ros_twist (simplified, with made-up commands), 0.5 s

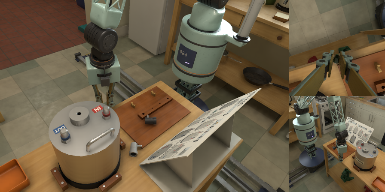R 736 28 26, 0 0 -100, -89 45 0, 17. Camera 1094 581 720, -54 -49 -69, -73 68 9

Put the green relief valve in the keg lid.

twist: {linear: {x: -0.025, y: 0.036, z: 0.043}, angular: {x: 0.00, y: 0.00, z: 0.23}}
gripper: {position: 0.000}
